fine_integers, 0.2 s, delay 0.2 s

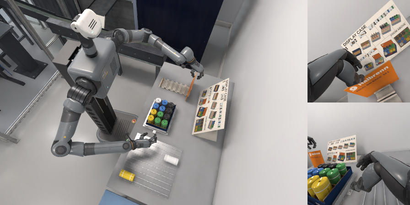R 437 -203 106, 25 78 -57, 96 -11 26, 51, tips 17 13 124, 27 80 125, 6 80 124, -13 40 67. L 662 304 231, 6 -1 -100, -99 10 -6, 20, tips 17 -29 123, 25 -65 124, 6 -65 124, -13 -40 66. Base. Camera 535 -560 1275, -11 47 -88, 97 26 2
43688,-20290,10649,-17281,-17532,-11485,5070,1719,1314,12388,2659,8023,12468,560,8045,12448,-1308,4006,6681,66197,30440,23148,-20798,23038,-797,1961,1689,-2871,12324,2515,-6486,12401,560,-6478,12449,-1313,-4049,6642,0,0,0

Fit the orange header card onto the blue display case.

43648,-20272,10683,-17315,-17506,-11509,5036,1709,1302,12387,2667,8062,12468,560,8034,12447,-1321,4031,6604,66213,30586,22177,-20745,23003,-803,1959,1697,-2867,12321,2497,-6492,12399,560,-6483,12446,-1316,-4055,6645,2,-9,1
